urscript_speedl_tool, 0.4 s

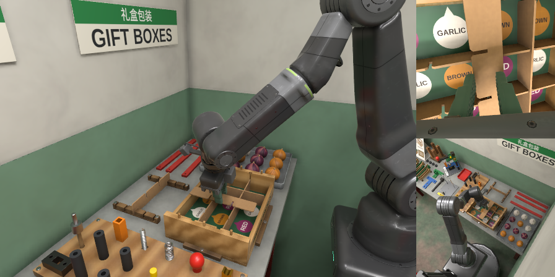R 34 428 585, 13 96 27, 40 -29 87, 24. Base. Camera 499, 0 40 92, 100 0 0

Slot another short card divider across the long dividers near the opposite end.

speedl(in_tool([-0.003, 0.038, 0.011, 1.21, -0.01, 0.00]), a=5)
rq_move(199)
set_base([0.000, 0.000, 0.000])
